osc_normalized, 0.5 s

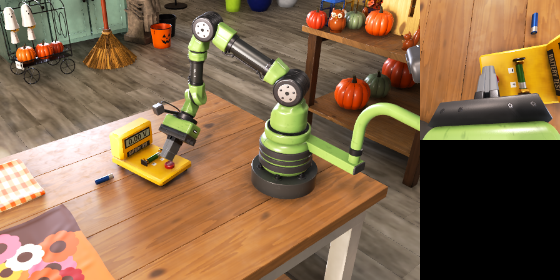R 241 -207 73, 68 17 -72, 24 -97 0, 0. Camera 790 691 737, -53 -68 -51, -79 61 -1

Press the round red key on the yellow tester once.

[-0.004, 0.005, -0.083, 0.000, 0.000, 0.007, 1.00]
